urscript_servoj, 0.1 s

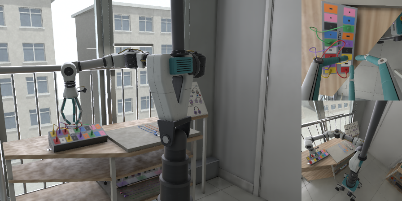R joints 98 -2 -103 58 -85 83 101, 605 134 163, 9 -8 -99, -74 66 -12, 26, tips 0 -19 199, 16 10 200, -17 10 200. Torso joints 346. Base. Camera -628 870 533, 65 -74 -18, -75 -66 -1
servoj([1.7127, -0.0279, -1.8003, 1.0075, -1.4848, 1.4438, 1.7567])
rq_move(217)
set_thumb([0.000, -0.019, 0.199])
set_index([0.016, 0.010, 0.200])
set_middle([-0.017, 0.010, 0.200])
set_torso([0.346])
set_base([0.000, 0.000, 0.0000])

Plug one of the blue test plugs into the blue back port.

servoj([1.7103, 0.1376, -1.7814, 1.1429, -1.4149, 1.5082, 1.7990])
rq_move(216)
set_index([0.016, 0.009, 0.200])
set_base([0.000, 0.000, -0.0001])
